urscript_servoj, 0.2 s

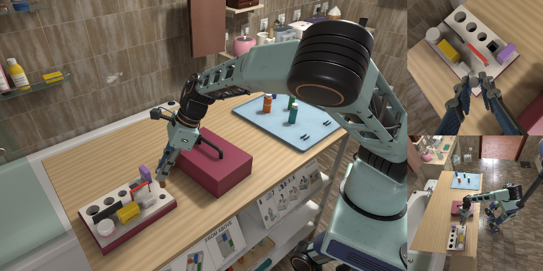R joints -63 45 -68 113 -98 -55 -90, 554 187 144, 32 33 -89, 69 -73 -2, 18. Torso joints 383. Base. Camera 126 610 706, 44 -67 -60, -85 -53 -3
servoj([-1.1052, 0.7826, -1.1894, 1.9657, -1.7057, -0.9669, -1.5659])
rq_move(222)
set_torso([0.383])
set_base([0.000, 0.000, 0.0000])

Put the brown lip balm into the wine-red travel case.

servoj([-1.0674, 0.8212, -1.1237, 1.9726, -1.6256, -0.9319, -1.6262])
rq_move(237)
set_base([0.000, 0.000, -0.0001])
